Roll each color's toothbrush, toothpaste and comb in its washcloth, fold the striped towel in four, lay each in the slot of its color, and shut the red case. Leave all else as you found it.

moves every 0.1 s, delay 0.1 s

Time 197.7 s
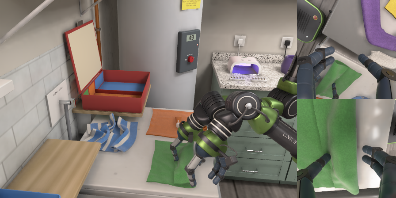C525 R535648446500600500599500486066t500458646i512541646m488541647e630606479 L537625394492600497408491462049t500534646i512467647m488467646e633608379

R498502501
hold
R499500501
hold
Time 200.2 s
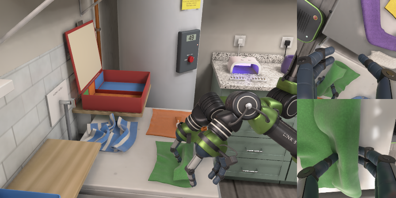C525 R534648447502600499599498487032t500476645i512525647m488524646e629605479 L538625394492600497408491462049t500534646i512467647m488467646e633608379

R499492500499500493500t500510497i500492498
R498492500498500492500t500510497m500492498
R499493500498500491500i500492498
R498492501498500489500
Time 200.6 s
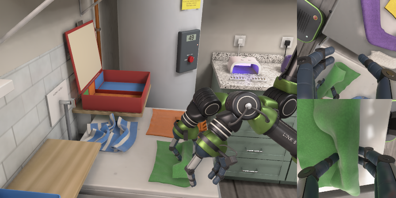C525 R533646446511599498598489487030t500477644i512525647m488524646e623604477 L537625394492600497408491462049t500534646i512467647m488467646e633608379

R498493501499500488500
R496493501498500486500
R496494501498500484500
R496494501498500482500
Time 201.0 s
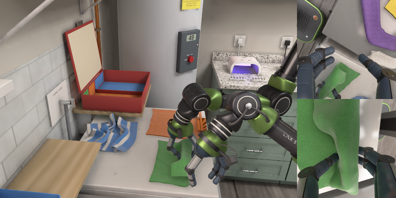C525 R532644447527596496595472487029t500478644i512524646m488523646e614600475 L537625394492600497408491462049t500534646i512467647m488467646e633608379

R496495501498500481500i500492498
R496496501497500481500t500506499i500494499m500494499
R496497501497500482500
R497498501497500483500t500504500i500495499m500495499
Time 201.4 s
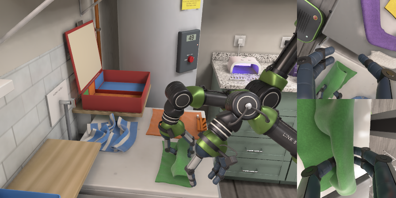C525 R531642447549587493586451488012t500487642i512516645m488515645e602594473 L537625394492600497408491462049t500534646i512467647m488467646e633608379

R497499501498500484500t500503500i500496499m500496499
R497500501498500484500i500497500m500497500
R497500501498500485500t500500501i500499500m500499500
R497500501498500485500t500498502i500500501m500500501
